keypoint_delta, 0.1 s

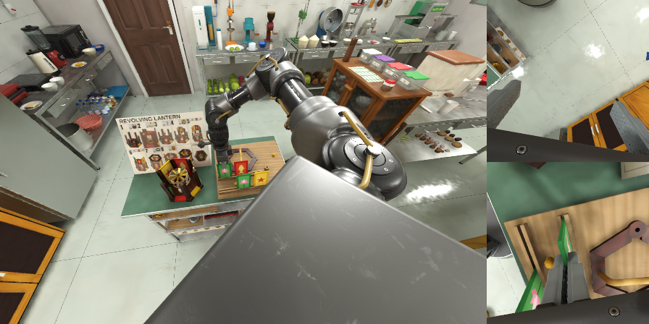R -95 624 484, 1 100 -4, -17 5 99, 3. L -595 248 -105, 0 100 0, -65 0 -76, 110. Base. Head -49 51. Camera 746, 0 78 63, 100 0 0

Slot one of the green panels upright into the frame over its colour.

R498477501498500505501500496 L500500500 B500500500
